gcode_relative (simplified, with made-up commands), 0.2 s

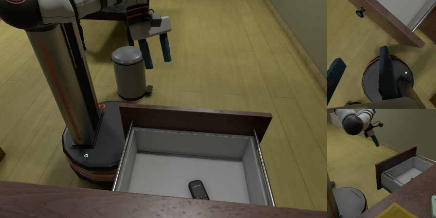R 270 -274 283, 22 -38 -90, -65 -74 15, 71. Camera 311 -836 637, 0 73 -69, 100 1 0

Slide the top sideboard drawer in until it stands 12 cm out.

G91 G1 X16.0 Y-5.9 Z-10.5 A2.4 B-4.7 C-0.1 S30.7
